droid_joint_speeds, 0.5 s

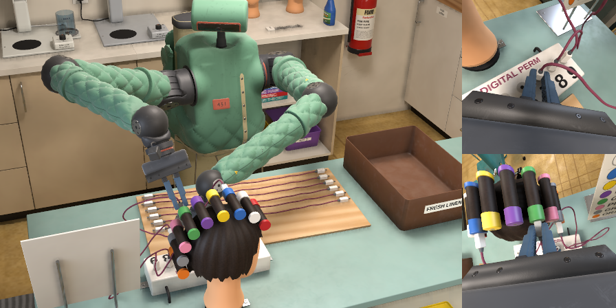R joints -42 129 48 79 -68 57 30, 951 -503 306, 59 12 -80, -10 -97 -22, 12. L joints 105 -10 -107 66 83 -34 38, 878 -475 76, 47 -60 -65, -78 -62 1, 12. Torso joints 510. Base. Camera 2145 -911 1210, -78 35 -52, 41 91 0

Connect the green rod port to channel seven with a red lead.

[0.01, -0.01, 0.00, 0.01, 0.00, 0.00, 0.00, 0.79, 0.01, 0.01, 0.00, 0.03, -0.03, 0.00, 0.05, 0.79, 0.001, 0.000, 0.000, 0.000]
